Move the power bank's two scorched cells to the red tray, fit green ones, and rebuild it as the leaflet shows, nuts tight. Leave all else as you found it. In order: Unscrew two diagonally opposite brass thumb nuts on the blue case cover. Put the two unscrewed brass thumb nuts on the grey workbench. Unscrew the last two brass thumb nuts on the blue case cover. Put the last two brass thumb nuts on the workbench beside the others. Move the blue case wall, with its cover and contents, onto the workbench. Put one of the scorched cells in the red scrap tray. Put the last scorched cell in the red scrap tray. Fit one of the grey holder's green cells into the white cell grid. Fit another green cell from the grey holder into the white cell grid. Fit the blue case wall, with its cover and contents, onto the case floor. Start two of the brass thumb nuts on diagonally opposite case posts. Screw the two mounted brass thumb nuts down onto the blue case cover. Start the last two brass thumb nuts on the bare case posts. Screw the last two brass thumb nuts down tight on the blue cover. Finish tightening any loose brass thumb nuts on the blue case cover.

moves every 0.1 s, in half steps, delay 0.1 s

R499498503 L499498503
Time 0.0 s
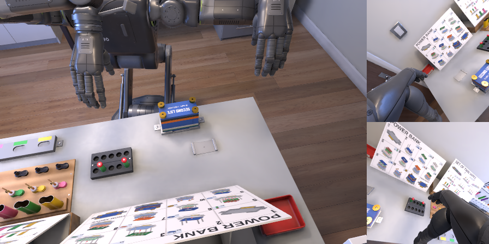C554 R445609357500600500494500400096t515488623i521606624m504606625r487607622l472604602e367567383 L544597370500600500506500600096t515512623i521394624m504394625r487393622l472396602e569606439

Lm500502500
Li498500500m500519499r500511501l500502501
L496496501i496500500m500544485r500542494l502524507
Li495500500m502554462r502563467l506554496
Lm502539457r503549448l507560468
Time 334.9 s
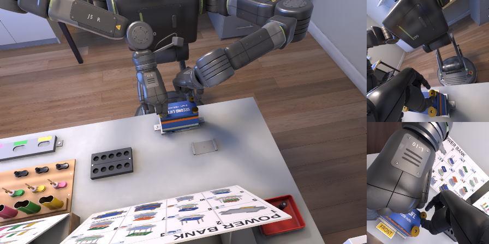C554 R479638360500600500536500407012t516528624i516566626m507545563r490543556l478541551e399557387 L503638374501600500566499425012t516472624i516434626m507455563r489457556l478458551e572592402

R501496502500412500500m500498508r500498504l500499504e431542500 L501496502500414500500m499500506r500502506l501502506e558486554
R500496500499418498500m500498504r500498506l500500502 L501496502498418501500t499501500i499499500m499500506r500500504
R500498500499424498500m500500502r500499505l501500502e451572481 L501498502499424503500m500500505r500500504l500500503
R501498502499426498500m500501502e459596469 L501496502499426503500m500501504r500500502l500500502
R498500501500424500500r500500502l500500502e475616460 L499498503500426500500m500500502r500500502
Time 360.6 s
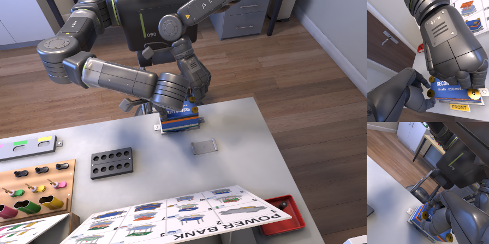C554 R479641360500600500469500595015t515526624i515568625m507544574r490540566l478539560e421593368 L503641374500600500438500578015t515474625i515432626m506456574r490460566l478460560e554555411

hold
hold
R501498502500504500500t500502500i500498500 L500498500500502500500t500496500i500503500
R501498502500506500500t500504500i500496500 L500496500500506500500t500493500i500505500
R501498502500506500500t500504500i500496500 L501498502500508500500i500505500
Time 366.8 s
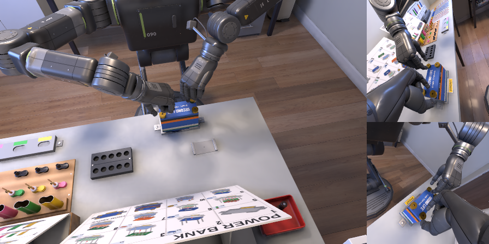C554 R478638360500600500588500548015t515526625i515568625m506544574r490540566l479539559e387592375 L503638374501600500567500574015t515475625i515432625m506457574r490460566l478461560e584562428

R503498501500424500500 L501498502500422500500e487514467
R503498501500412500500 L500496500498408501500
R501500502500402500500e591508479 L498498501498398501500
R499498503498396501500 L496496501498394501500
R496498501498402501500e589498490 L496500501500402500500
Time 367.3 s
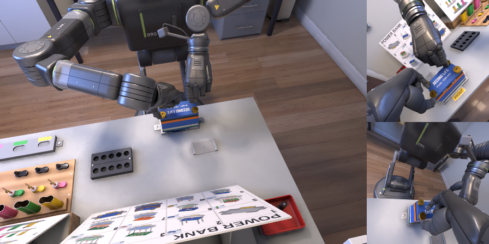C554 R479638360501600501529499596015t515526625i515568625m506544574r490540566l479539559e404596368 L503638374500600500494500600015t515475625i515432625m506457574r490460566l479461560e574558421

R499504503498416501500e573480499 L499502503499416498500
R501510502499440503500e552468505 L501508502501438497500
R501512502499462503500e535472506 L501512502500460500500
R500514500498478501500e516492502 L499516503500478500500
R498514501498488501500e506502500 L499514503500490500500
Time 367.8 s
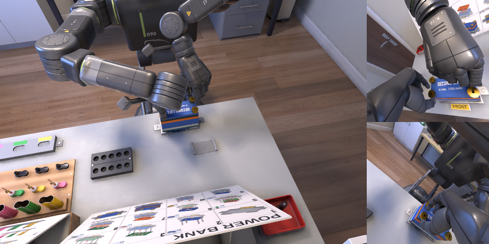C554 R479640360500600501472499596015t515526625i515568625m506544574r490540566l479539559e421592368 L503640374500600499440501580015t515475625i515432625m506457574r490460566l479461560e554553413

R499510503e504500500 L499510503502496499500
Re504498500
hold
hold
hold
hold
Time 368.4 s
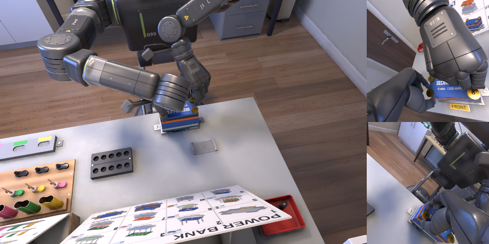C554 R479642360500600500468500595015t515526625i515568625m506544574r490540566l479539559e422592368 L503642374500600500438500578015t515475625i515432625m506457574r490460566l479461560e552554412

hold
R500498500 L500500500
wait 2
R499500503
hold
R499498503t500505500i500497501 Lt500495500i500504500
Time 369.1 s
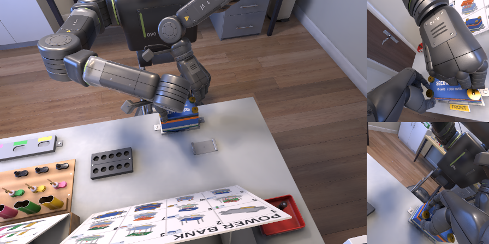C554 R479642360500600500469500595015t515526625i515568625m506544574r490540566l479539559e422592368 L503642374500600500438500578015t515475625i515432625m506457574r490460566l479461560e552554411

R499496503500504500500t500506500i500496501 L500496504498504501500t500494500i501505500
R499498503500506500500t500506500i500495500 L500496504498506501500t500494500i501506500
R499498503499508498500t500505500i501492500 L499496503500508500500t500499500i501506500
R499498503499508498500t500502499i500496499 L499498503500508500500t500495499i500504499
R499498503500510500500t501508497i501491497m500500499r500500499l500501499 L499498503500510500500t500488496i501510496m500500498r500500498l500500498
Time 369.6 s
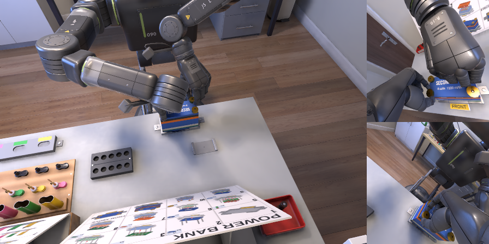C554 R479642360500600500473500596008t515530625i515563627m506544574r490540566l479539559e421592368 L503642374500600500441500581009t515471625i516437626m506457574r490460566l479461560e554554412

R499500503500516500500t502515495i503485495m500500497r500500497l501500498 L501498502500516500500t501482494i502516494m500500497r500500497l501500497
R501498502500530500500t502519494i503482494l501500497 L501498502500530500500t501483494i503517494m500500497r500500497
R501498502500546500500i503483494m500500497r500500497l501500497 L501498502500546500500m500500497r500500497l501499497
R501498502500560500500m500500497r500500497e452496504 L501498502500562500500m500500497r500500497
R499498503500570500500t504518494m500500497r500500497l500500498 L501496502500570500500m500500497r500500497l500500498
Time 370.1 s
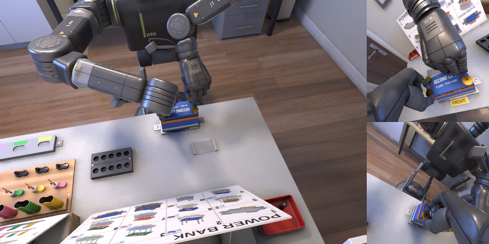C554 R479642360500600500500500600006t513532624i516561626m506544571r490540562l479539556e416593368 L502642374500600500466500594006t517468624i516438625m506457571r490460562l479460556e560556414

R500498500500574500500m500500497r500500497l500500498 L501496502500574500500t500484495m500500497r500500497l500500498e576526534
R500498500499576498500e432492512 L501498502500576500500
R498498501499576498500m500500497r500501497l500501498 L501496502498578501500m500500497r500499497l500499498
R498498501499576498500 L503496501498576501500
R498498501500574500500t505517495m500500497l500501498e440482522 L503498501500574500500m500500497l500499498
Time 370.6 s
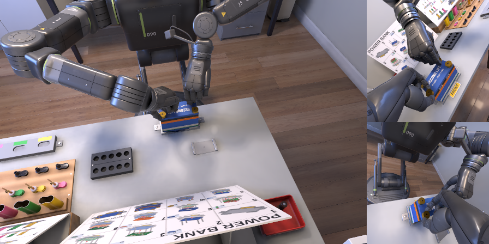C554 R479642360500600500563500578006t513532624i516562626m507544566r490541558l479540553e399590371 L502642375500600500532500595006t517468624i516438625m507457566r490459558l479460553e578562422

R498498501500572500500 L501498502500572500500m500499498r499499499
R498498501499570498500m500501498r499501499l500501499 L500496500501570502500
R498498501497570499500e457468528 L499496498499570503500e538562498
R498498501498570501500 L502496499498572501500m500499499r500498499l500499500
R499498503500570500500t505517494r500502499l500501500e480442532 L502498499500572500500
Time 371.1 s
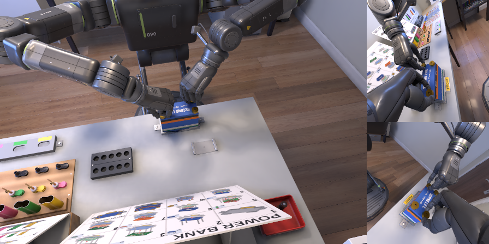C554 R479642360500600500597500524006t514532624i516562626m507545563r490542556l478541551e385585377 L503642375500600500582500557006t517468624i516438625m507456564r490458556l478459551e588573425

R498498501500572500500 L500498500500574500500
R498498501498574501500e518404540 L500496500501574502500
R499498503498568501500e545386547 L500496500501568502500
R499498503500558500500 L498498501500560500500
R499498503500554500500 L498498501500556500500
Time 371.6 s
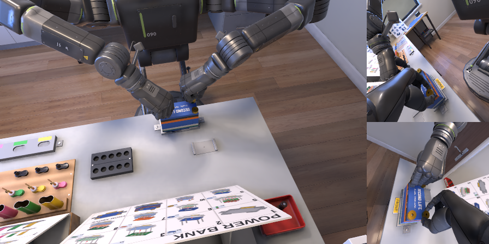C554 R479642360500600500593500462006t515532624i516562626m507545563r490543556l478542551e387563387 L503642375500600500600500497007t517468624i516438625m507455563r490457556l478458551e589588418

R497498503501554502500e562432536 L497496499500554500500
R497498503501552502500e533474513 L497496499500552500500
R498498501500554500500e509506490 L497496499500554500500
R498498501500564500500e507524475 L497496499500562500500
R498498501500572500500e514532464 L497496499500570500500e448506456
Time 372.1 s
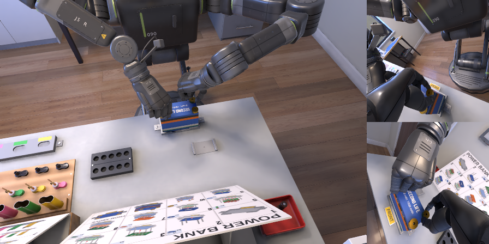C554 R479643360500600500565500424006t516532624i516562626m507545563r490543556l478542551e398550393 L503642375500600499587500450007t517468624i516438625m507455563r490457556l478458551e582593409

R499498503500576500500e528530463 L497496499499576498500
R499496503500574500500 L496496501499574498500
R499498503500562500500 L496498501502562499500
R499496503498544501500 L496496501502546499500t498484495e461492479
R499496503498524501500 L496496501500526500500
